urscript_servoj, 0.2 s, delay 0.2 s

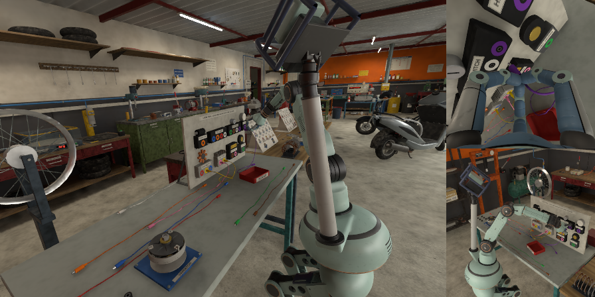R joints 44 17 85 -122 -53 -82, 551 -311 1046, 70 13 -70, -69 -12 -72, 1, tips 0 -7 131, 8 3 133, -9 3 133. Torso joints 142. Base. Camera -240 876 1333, 63 -72 -28, -76 -65 -5
servoj([0.7680, 0.3037, 1.4760, -2.1351, -0.9182, -1.4267])
rq_move(253)
set_thumb([0.000, -0.007, 0.131])
set_index([0.008, 0.003, 0.133])
set_middle([-0.009, 0.003, 0.133])
set_torso([0.142])
set_base([0.000, 0.000, 0.0000])

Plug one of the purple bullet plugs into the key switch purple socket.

servoj([0.7413, 0.3411, 1.4227, -2.1351, -0.8913, -1.4006])
rq_move(255)
set_thumb([0.000, -0.003, 0.128])
set_index([-0.003, -0.002, 0.124])
set_middle([0.002, -0.001, 0.124])
set_base([0.000, 0.000, 0.0001])
